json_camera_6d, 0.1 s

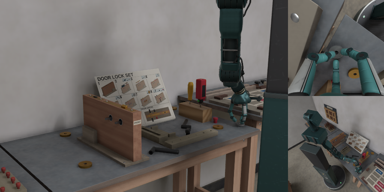R 499 123 1891, 3 96 26, -78 19 -60, 23, tips 0 -11 150, 20 12 153, -21 12 152. Base. Camera 592, 0 -97 -23
{"arm": {"position": [0.499, 0.123, 1.891], "rotation": [0.623, 0.187, -0.760, -0.782, 0.187, -0.595], "gripper": 0.023, "thumb": [0.000, -0.011, 0.150], "index": [0.020, 0.012, 0.153], "middle": [-0.021, 0.012, 0.152]}, "base": [0.000, 0.000, 0.000]}

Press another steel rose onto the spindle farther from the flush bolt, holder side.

{"arm": {"position": [0.501, 0.132, 1.892], "rotation": [0.622, 0.182, -0.762, -0.783, 0.142, -0.605], "gripper": 0.018, "thumb": [0.000, -0.011, 0.152], "index": [0.016, 0.009, 0.153], "middle": [-0.017, 0.010, 0.152]}, "base": [0.000, 0.000, 0.000]}
